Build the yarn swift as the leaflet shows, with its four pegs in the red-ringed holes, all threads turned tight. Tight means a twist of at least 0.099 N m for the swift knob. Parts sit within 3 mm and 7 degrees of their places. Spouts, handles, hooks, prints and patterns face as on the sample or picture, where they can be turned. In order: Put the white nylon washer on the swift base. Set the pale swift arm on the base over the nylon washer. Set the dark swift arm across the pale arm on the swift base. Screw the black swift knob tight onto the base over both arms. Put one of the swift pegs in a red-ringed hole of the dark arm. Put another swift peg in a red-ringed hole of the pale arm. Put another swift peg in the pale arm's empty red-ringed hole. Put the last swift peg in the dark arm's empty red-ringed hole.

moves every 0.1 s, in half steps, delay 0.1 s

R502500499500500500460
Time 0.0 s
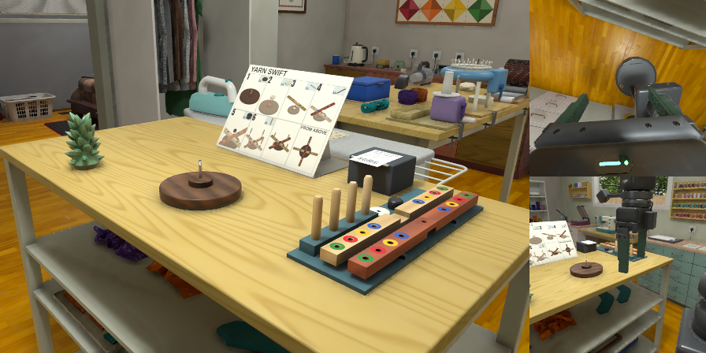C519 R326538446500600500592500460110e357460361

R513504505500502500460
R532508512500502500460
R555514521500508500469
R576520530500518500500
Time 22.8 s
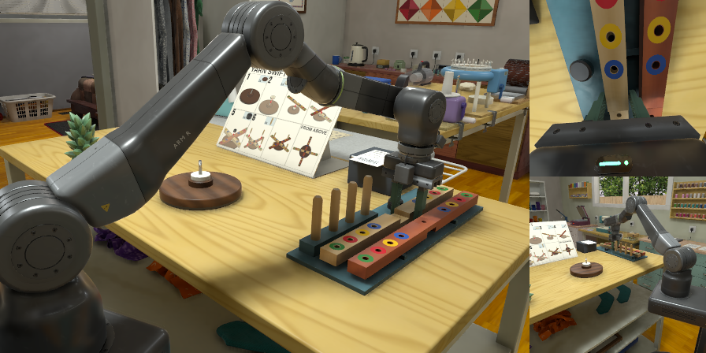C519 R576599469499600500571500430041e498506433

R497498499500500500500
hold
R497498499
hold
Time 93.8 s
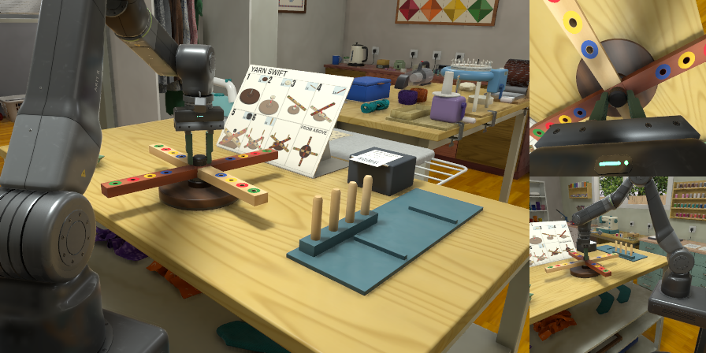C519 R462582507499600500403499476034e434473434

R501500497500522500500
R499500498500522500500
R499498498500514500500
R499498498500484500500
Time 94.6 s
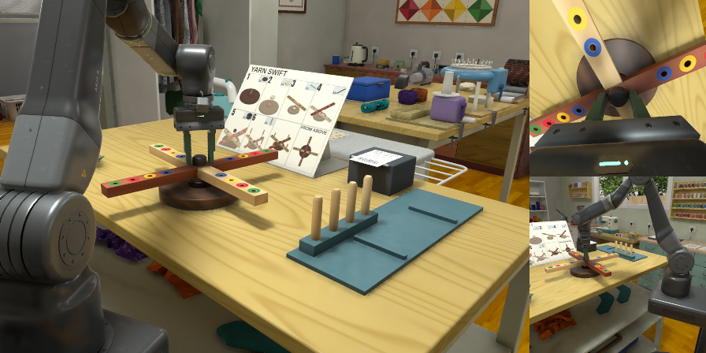C519 R462582507499600499407499464042e434473435

R501500497502464499500
R501498497500466500500
R499498498500460500500
R499498498500434500500
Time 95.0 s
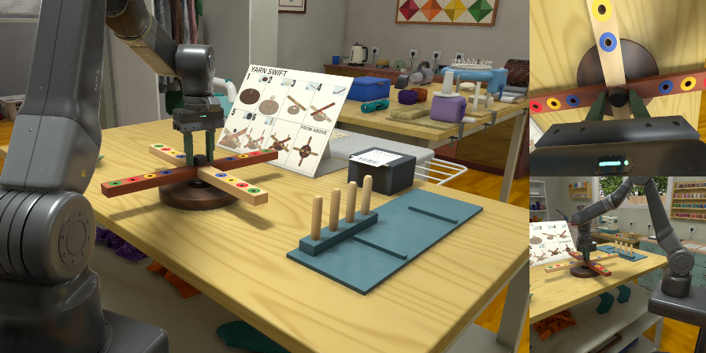C519 R462582507500600500421500439042e434473434

R498498496500408500500
R501498497500396500500
R501498497500392500500
R501500497500392500500
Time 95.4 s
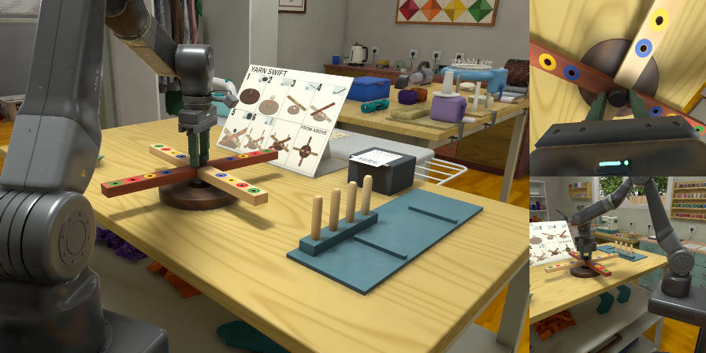C519 R462582507500600500479500402042e434473434

R499500498500392500500
R499498498500392500500
R499498498500392500500
R501498497500392500500
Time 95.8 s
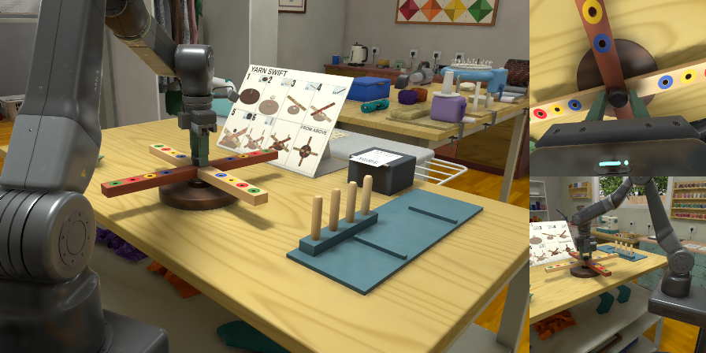C519 R462582507500600500557500418042e434473434

R501498497500394500500
R499498498500394500500
R499500498500392500500
R499500498500392500500
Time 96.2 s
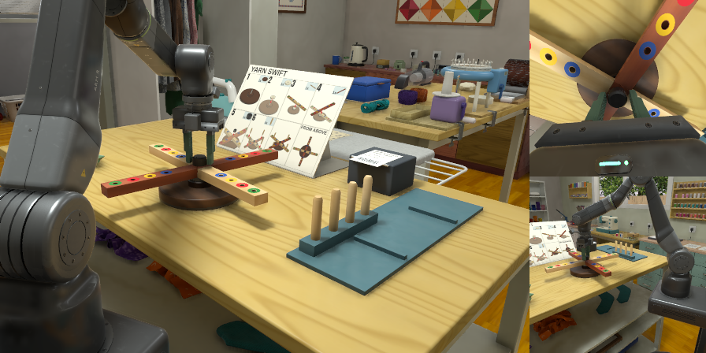C519 R462582507500600500599500486042e434473434

R499498498500392500500
R499498498500392500500
R501498497500392500500
R501498497500392500500
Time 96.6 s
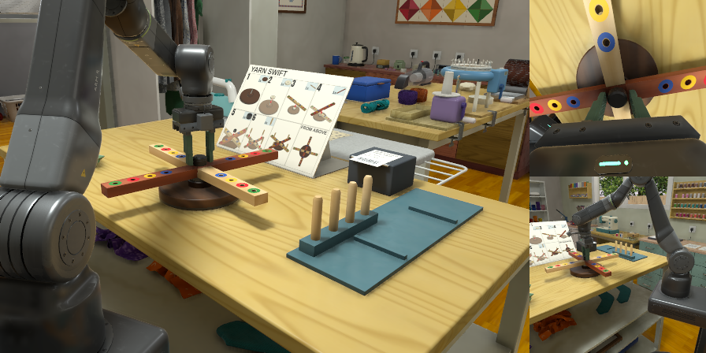C519 R462583507500600500577500564042e434473434

R499498498500392500500
R499500498500392500500
R499500498500394500500
R499498498500394500500
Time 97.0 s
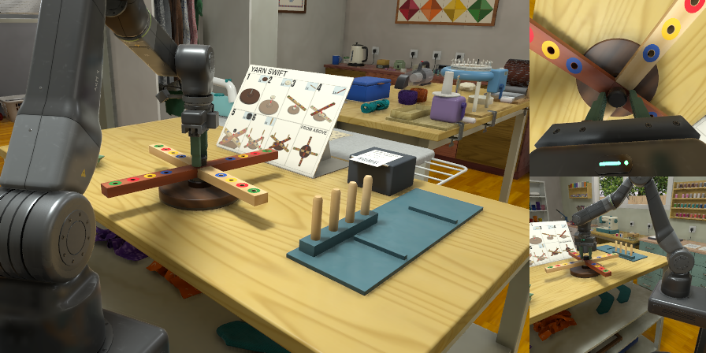C519 R462583507500600500505500600042e434473434

R498498496500398500500
R500498496501422502500
R501498497501450502500
R502498499502462499500
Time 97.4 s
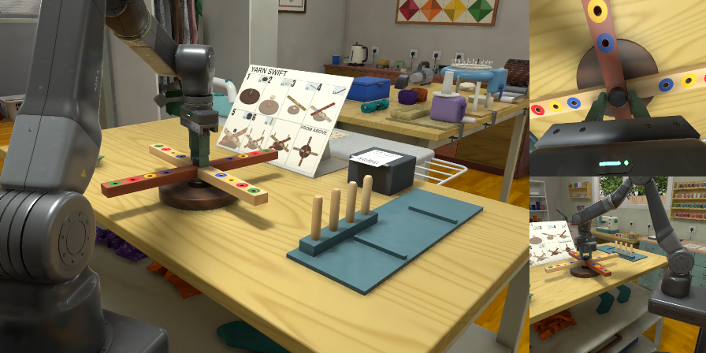C519 R462582507499600500443500582042e434473434

R499500498502464499500
R498498496500464500500
R499498498500464500488
R499498498500454500500
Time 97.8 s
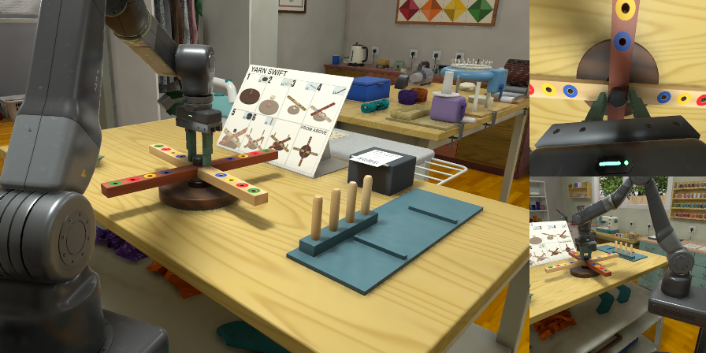C519 R462582507500600500422500563042e434473434

R499500498500446500500
R501500497500464500500
hold
hold
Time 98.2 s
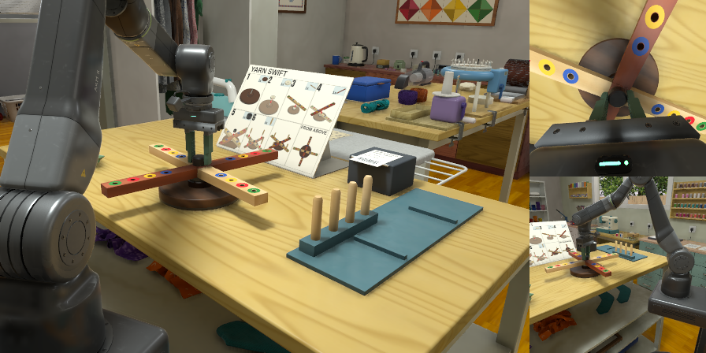C519 R462582507500600500407500537033e434473434

hold
hold
R499498498500526500500
R499498498500558500500
R499498498500582500500
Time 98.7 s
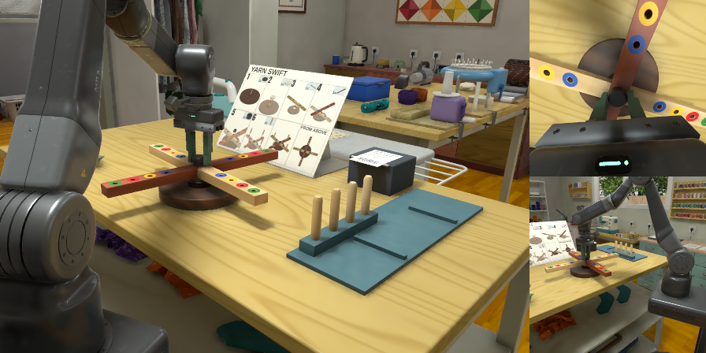C519 R462582507500600500413500550033e434473434

R499498498500598500500
R499498498500606500500
R499498498502608499500
R499498498502608499500
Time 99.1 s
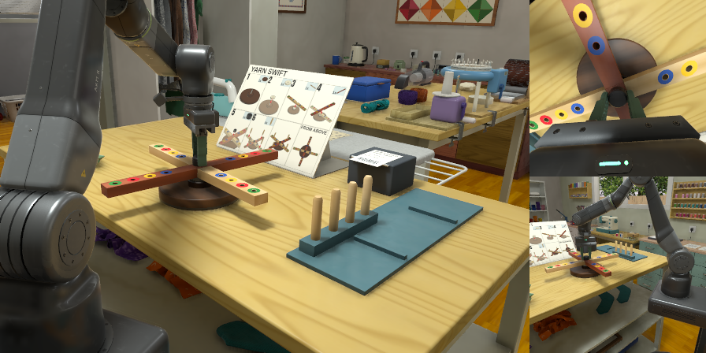C519 R462583507500600500471500596033e434473434

R499498498500608500500
R499498498500608500500
R500498500500608500500
R500498500500608500500
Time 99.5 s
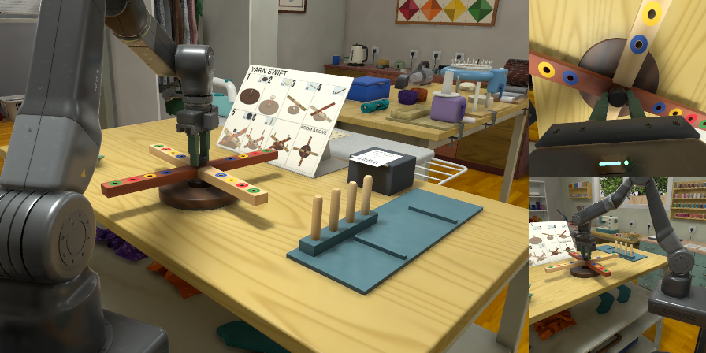C519 R462583506500600500559500580033e434473434

R500498500502608499500
R500498500500606500500
R500498500500606500500
R500498500502608499500
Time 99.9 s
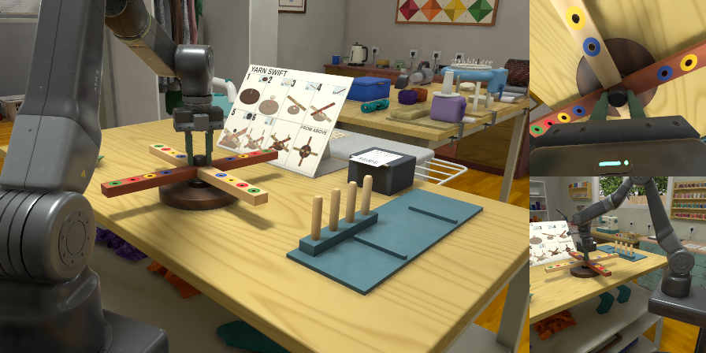C519 R462583506500600500598500522033e434473434

R500498500500608500500
R500498500500608500500
R502498499502608499500
R502498499502608499500
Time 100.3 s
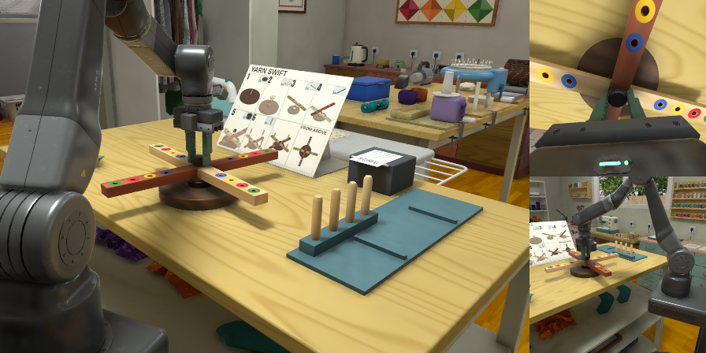C519 R462583506500600499582500443033e434473434

R502498499500608500500
R502498499500608500500
R502498499499608498500
R499500498499608498500
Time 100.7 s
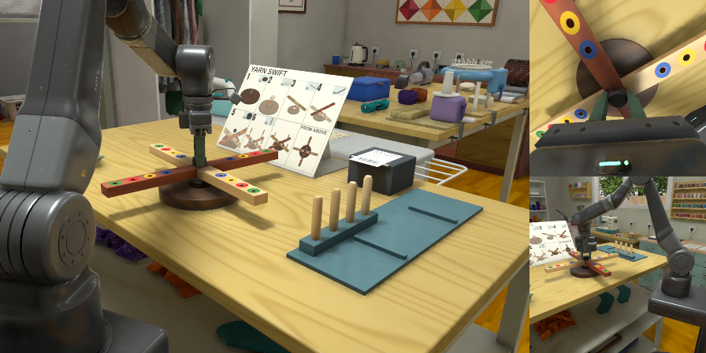C519 R462583507500600499514500401034e434473435

R498498496501460502500
hold
hold
hold
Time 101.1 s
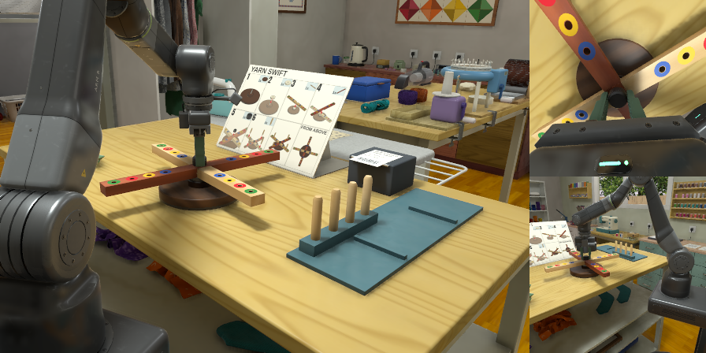C519 R462583507500600500522500402033e434473434

hold
R498498496500522500500
R498498496500544500500
R498498496500552500500
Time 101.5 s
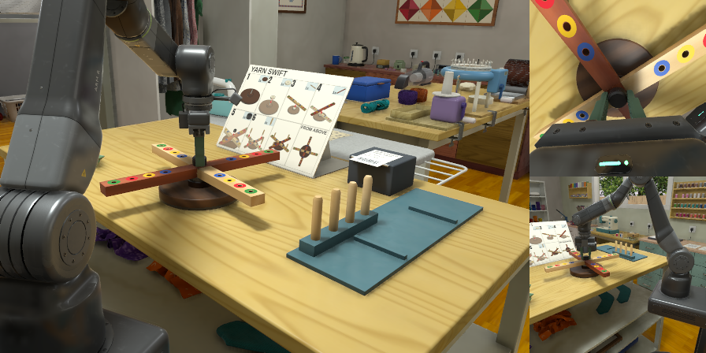C519 R462583507500600500511500401033e434473434

R498498496500554500500
R498498496500548500500
R499498498500540500500
R501498497500530500500
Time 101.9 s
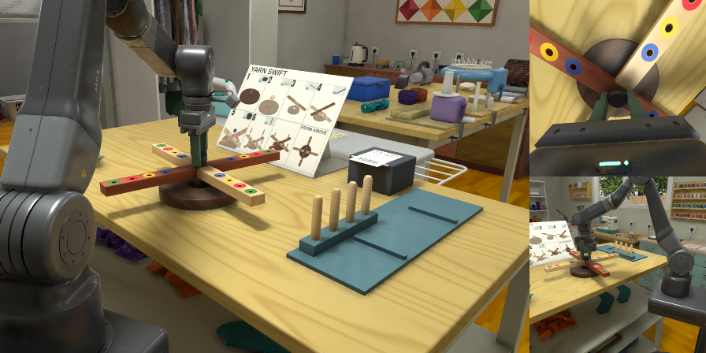C519 R462583507500600500472500404033e434473434

R501498497500520500500
R501498497500512500500
hold
hold
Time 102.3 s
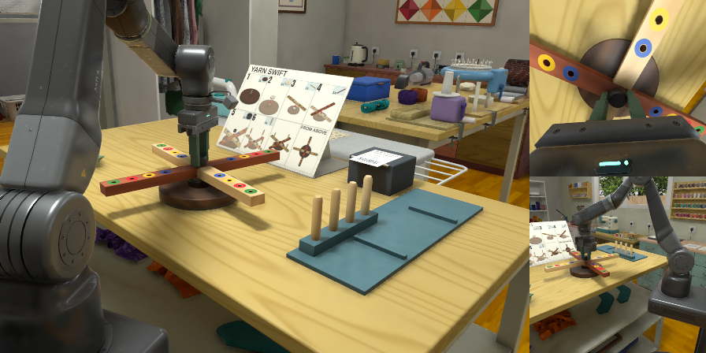C519 R462583507500600500464500407033e434473434

R501498497500502500514
hold
hold
hold
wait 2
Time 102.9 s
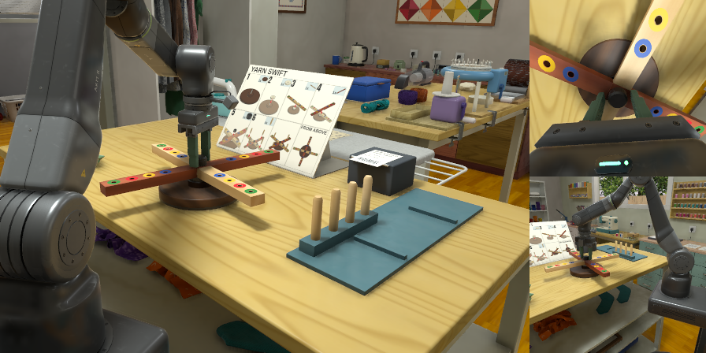C519 R462583507500600500464500407047e434473434

hold
hold
R498476496500500500491
R501452493
R516442478499496498500
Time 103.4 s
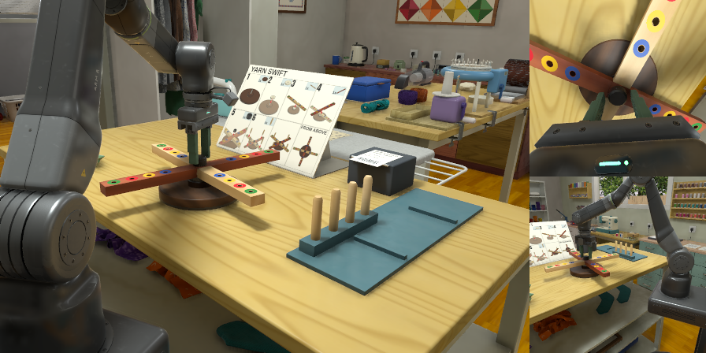C519 R462579507500600500463500407047e434473433

R536446458498492496500
R555460436497484493500
R567474420498474490500
R572484416497470488500
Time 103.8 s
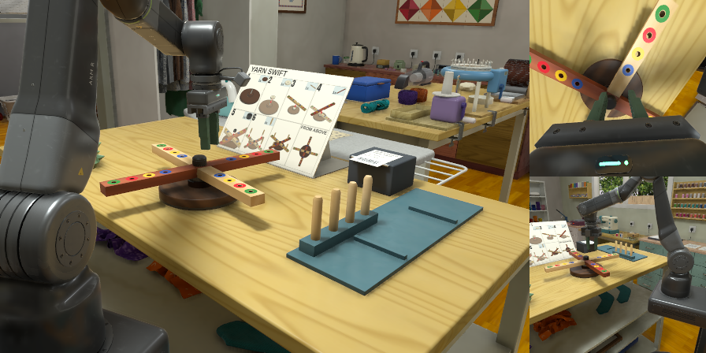C519 R471569496504600499472500404038e434468424

R572490416496470486500
R572494416498470486500
R572496416500470485500
R572496416501470487500
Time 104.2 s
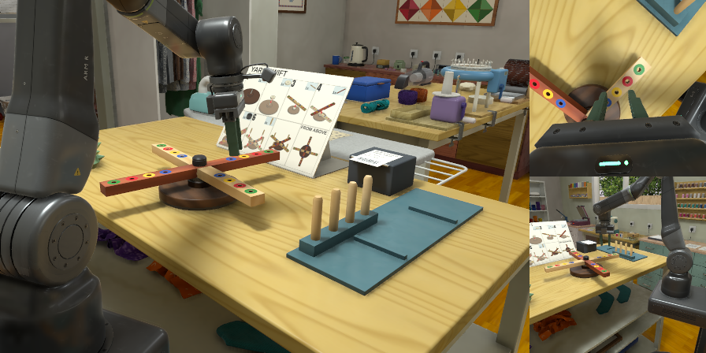C519 R487567477514599500495500400038e436464412

R573496418501470487500
R573498418500470485500
R571498418501470487500
R572498420502470486500
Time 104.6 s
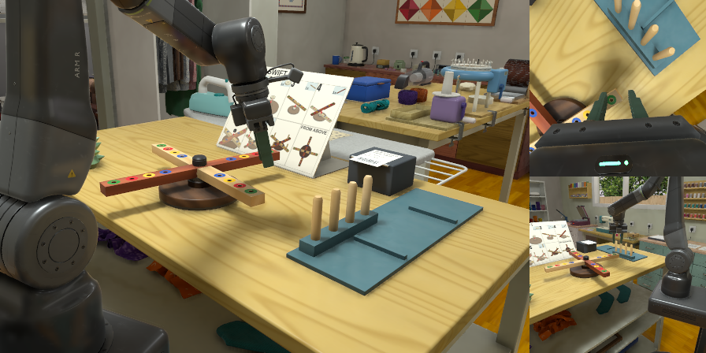C519 R506567457524597506522500402038e436461399

R570500421502472486500
R568504422503476488500
R564510428502482490500
R546516447502490495500
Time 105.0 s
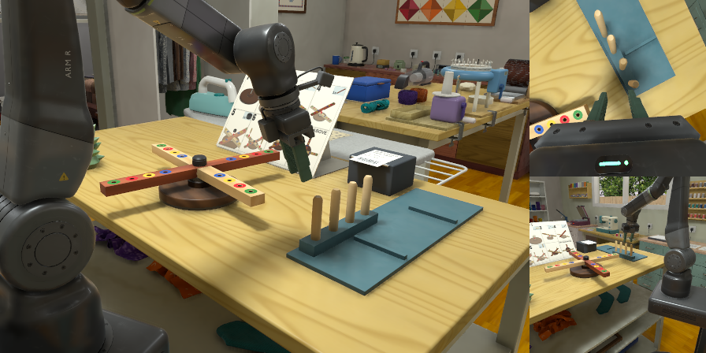C519 R519568442530595513538500408038e437461394

R526520469501496497500
R511514486
hold
hold
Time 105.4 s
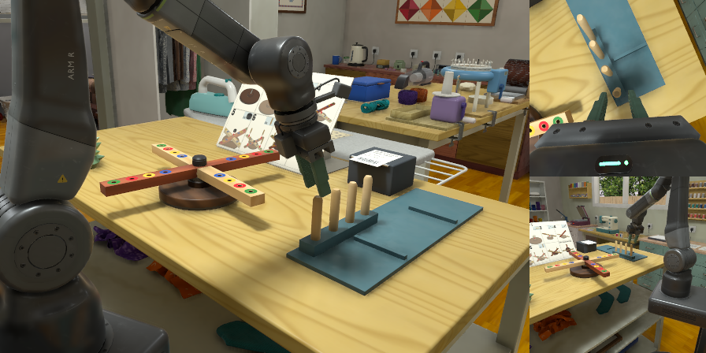C519 R525571436531594514541500409038e440461394

hold
hold
R498500501
R497500503
hold
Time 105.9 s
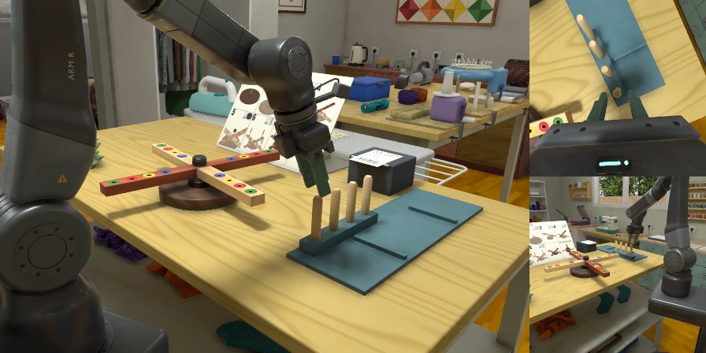C519 R524571436531594514541500409038e440461394

hold
hold
R506512504
R514526507
R514542507
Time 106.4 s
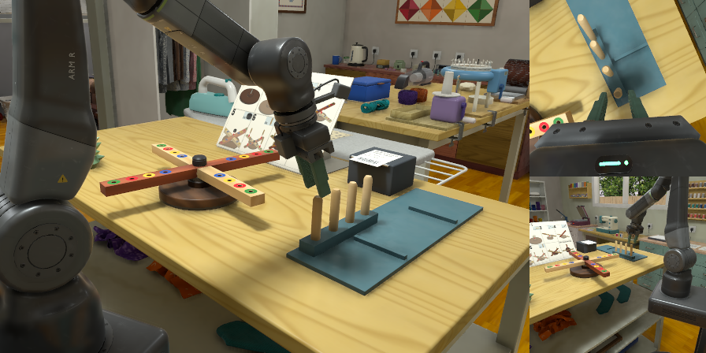C519 R525572436531594514541500409038e441461395

R506550504
R500544500
R497532499
R497522499
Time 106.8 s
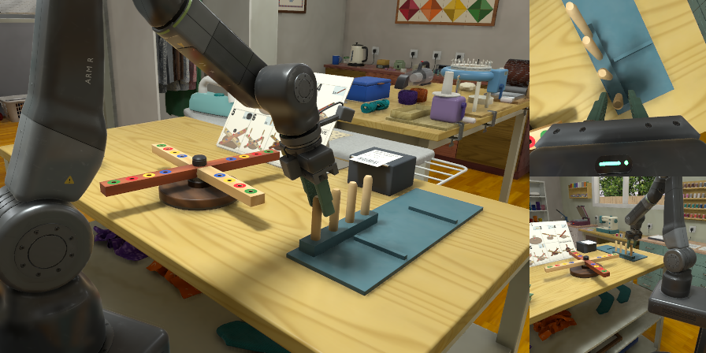C519 R527582438531594514541500409038e448463401

R498514501
R498506501
hold
hold
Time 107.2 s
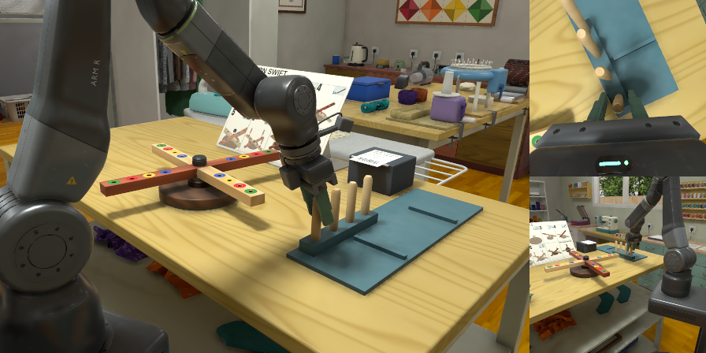C519 R527586438531594514541500409038e450464402

R497498499500500500471
hold
hold
R499500498
hold
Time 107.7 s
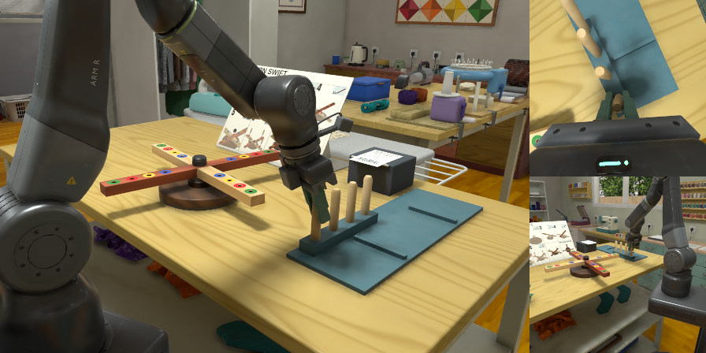C519 R527585438531594514541500409016e450464402

hold
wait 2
R497480499
R496460502
R494446516500498500500
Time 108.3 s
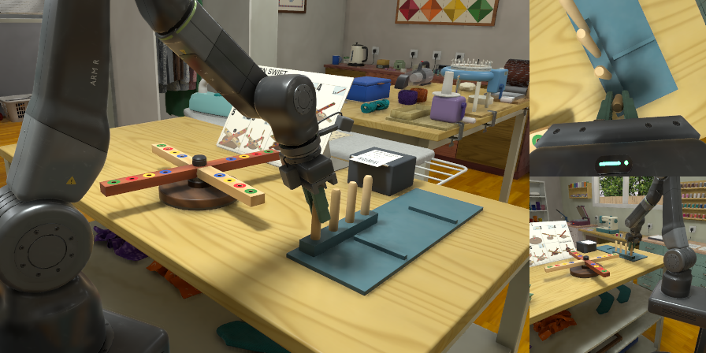C519 R527584437531594514541500409016e449464401

R489442533500494500500
R479448562500488500500
R473458586500482500500
R469468599500478500500
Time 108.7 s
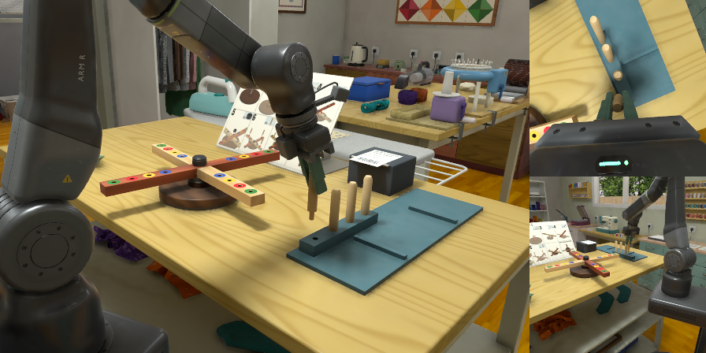C519 R524571448530594516547500412016e442462399

R468476601500476500500
R466482602502474499500
R466484602503474501500
R466486602501476502500
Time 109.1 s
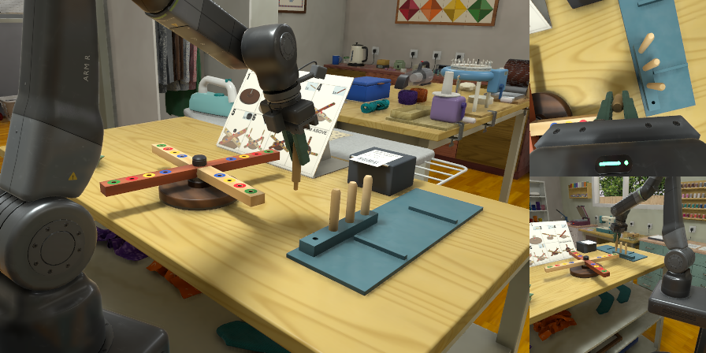C519 R518567468528594520561499420016e442463404

R466488602500476500500
R466488602502474499500
R466490602503474501500
R468492601501474502500
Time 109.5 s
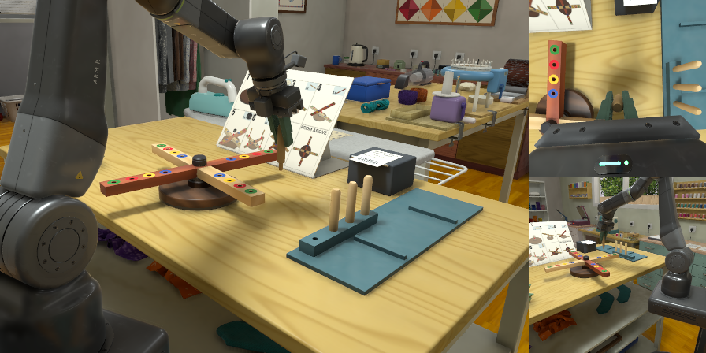C519 R510564491523594525575499434016e443466414

R467492600500476500500
R466494600502476499500
R466496600502476499500
R468500597502480499500
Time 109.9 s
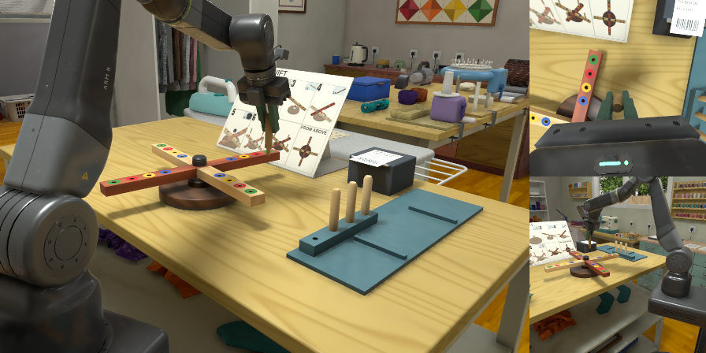C519 R503563514517594529586500449016e445471427

R471506587501484502500
R478514564501490502500
R486518537
R493510514502500499500
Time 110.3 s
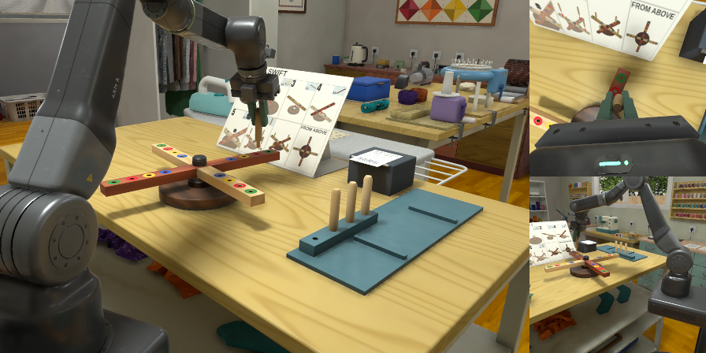C519 R497565533513594530592500460016e445478439

hold
hold
hold
hold
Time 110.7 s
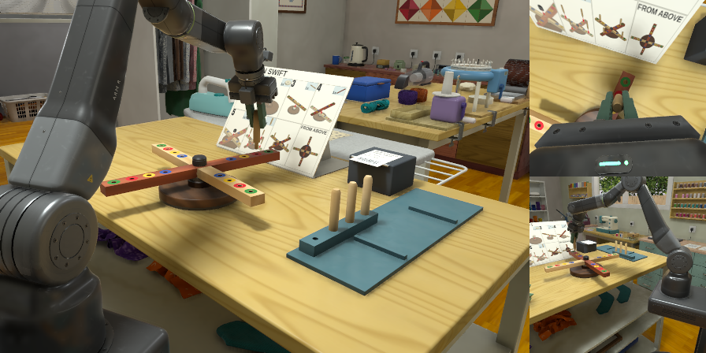C519 R496566535514594531592500460016e445479441

hold
R500498496
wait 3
R499502498
R499506498
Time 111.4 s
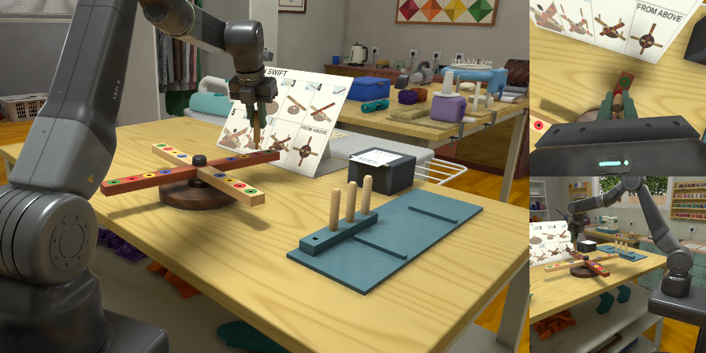C519 R497566535514594531592500460016e445479441

R499508498
R499510498
R499510498
R499510498
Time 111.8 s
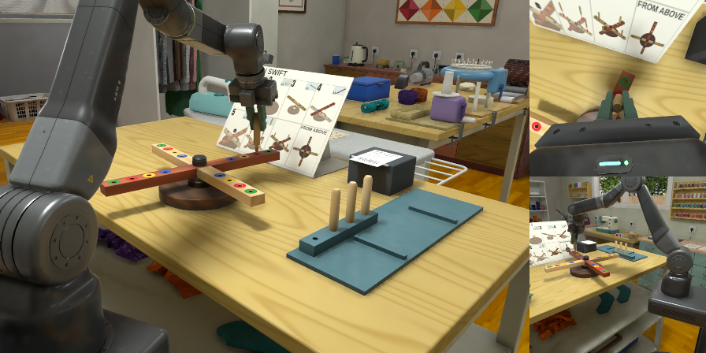C519 R497568535514594531592500460016e446480441

R501510497
R500510496
R498508496
R499508498
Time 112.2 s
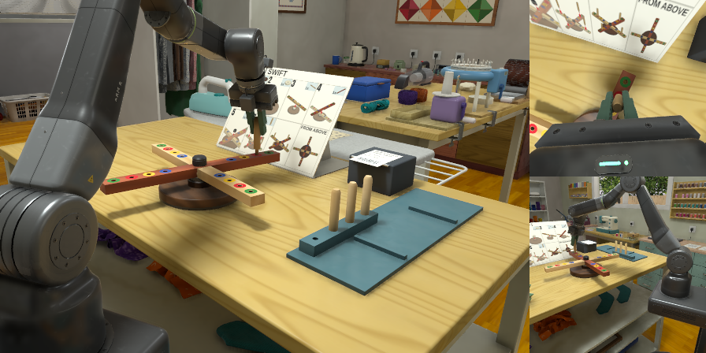C519 R497571535514594531592500460016e446480442

R499510498
R499512498
R499512498
R499514498
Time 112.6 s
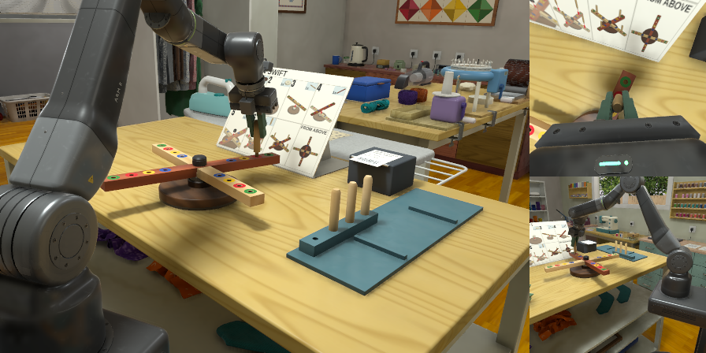C519 R497572535514594531592500460016e446481443

R499516498
R499516498
R499516498
R499518498
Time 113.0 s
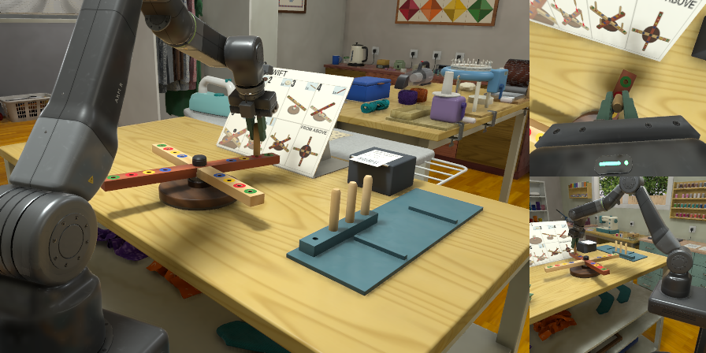C519 R497575535514594531592500460016e446481443

R499518498
R499498498
hold
hold
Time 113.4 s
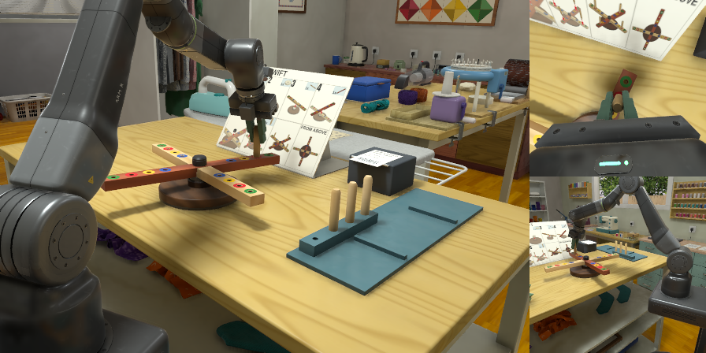C519 R497576535513594531592500460016e446481444

hold
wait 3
R499496498
R499490498500500500520
hold
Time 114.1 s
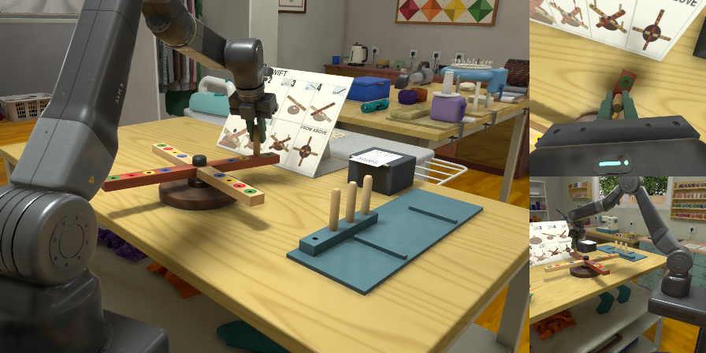C519 R496575535514594531592500460016e446481444

hold
hold
hold
hold
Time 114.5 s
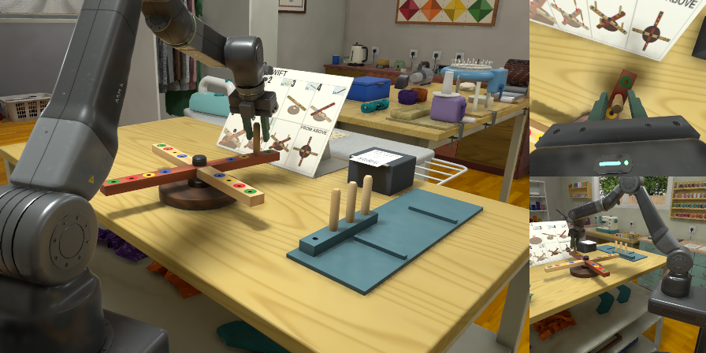C519 R496574535513594531592500460036e446481443

hold
hold
R497474493
R495450485
R492424473500502500500
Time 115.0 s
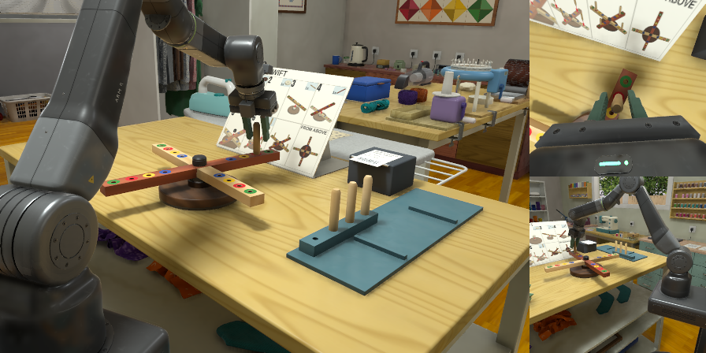C519 R496573535513594531592500460036e446480442

R493410464500504500500
R501410447500510500500
R513424431500516500500
R526450416500520500500
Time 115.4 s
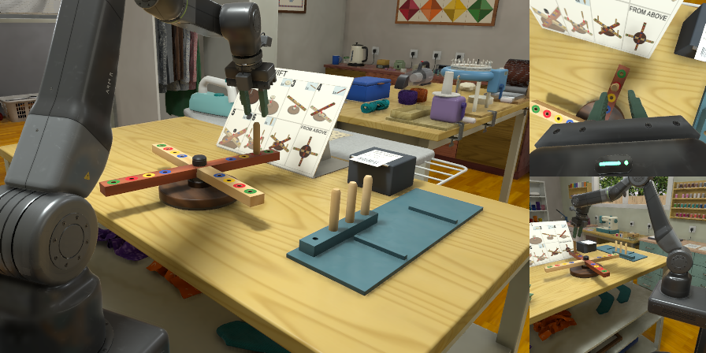C519 R495555527515594531590500456036e443473431

R537476405500522500500
R544500402500522500500
R546516401500520500500
R547524403498520501500
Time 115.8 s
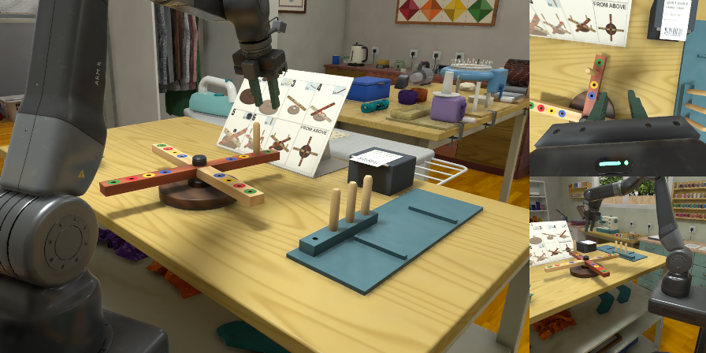C519 R503548507519594528582500443036e441467417

R548528405497522499500
R548530407499522498500
R548532407500522500500
R546532406500520500500
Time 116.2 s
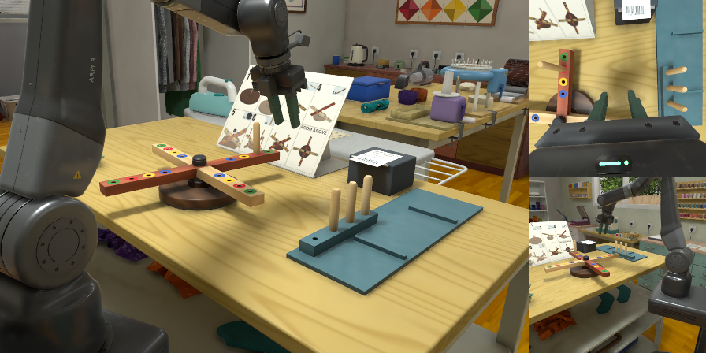C519 R514555486524594525571500430036e442464409

R546530406499520498500
R546530406499522498500
R547532407500522500500
R543532409498518501500
